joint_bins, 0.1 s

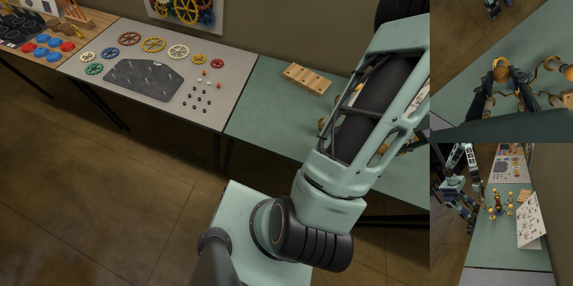R joints -11 43 -64 103 44 64 132, 426 -274 180, 0 1 -100, 36 93 1, 43. Torso joints 368. Base. Camera -24 161 683, 40 18 -90, 42 -91 0

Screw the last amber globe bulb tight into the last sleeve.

125 134 121 128 134 133 162 68 128 128 128 128
